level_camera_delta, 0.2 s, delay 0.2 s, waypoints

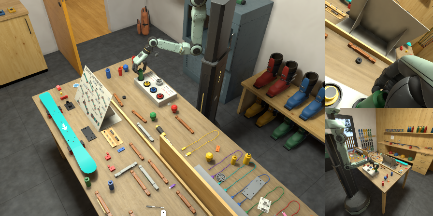R -177 1340 1749, -1 100 0, -90 -1 -44, 28, tips 19 31 148, 31 77 149, 7 78 149, -13 51 68. Base. Camera 2298, 0 71 71, 100 0 0

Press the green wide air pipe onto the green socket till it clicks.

R500498500500500500486t505543483i497481493m500479491r500500500
